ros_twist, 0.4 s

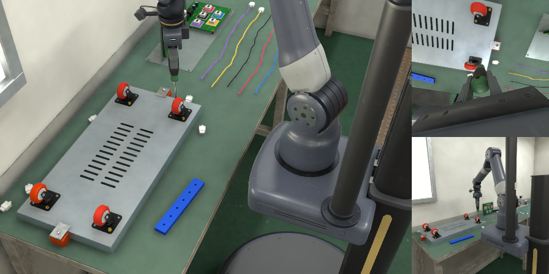R 485 -116 177, 0 0 -100, 46 -89 0, 31. Base. Camera -57 944 1049, 27 -66 -70, -92 -39 0

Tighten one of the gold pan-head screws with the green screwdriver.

twist: {linear: {x: 0.003, y: 0.000, z: 0.010}, angular: {x: 0.00, y: 0.00, z: 0.06}}
gripper: {position: 0.021}
cmd_vel: {linear: {x: 0.000, y: 0.000}, angular: {z: 0.000}}
